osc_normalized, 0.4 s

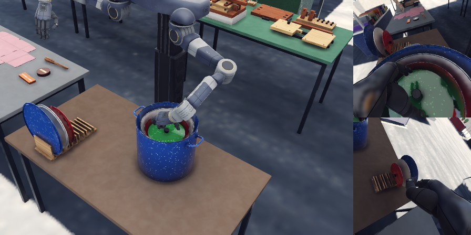R 401 -402 522, -11 -8 -99, 81 56 -14, 19, tips 51 87 76, 21 120 117, 4 123 122, -13 124 115, -30 109 99. L 366 347 254, -32 -9 -94, -27 96 -1, 96, tips 15 12 123, 24 -105 124, 6 -107 125, -10 -40 66, -21 -39 60. Base. Camera 1377 1083 1345, -64 -43 -64, -59 81 5

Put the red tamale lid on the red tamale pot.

[0.000, 0.000, 0.000, 0.000, 0.000, 0.000, 0.60, 0.000, 0.000, 0.000, 0.000, 0.000, 0.000, 0.000, 0.000, 0.000, 0.000, 0.000, 0.000, 0.000, 0.000, 0.000, -0.026, -0.186, 0.197, 0.010, -0.014, -0.015, -0.48, 0.000, -0.114, 0.011, -0.001, 0.111, 0.007, 0.000, 0.089, 0.001, 0.000, 0.000, 0.000, 0.000, 0.000, 0.000, 0.000, 0.000, 0.000]
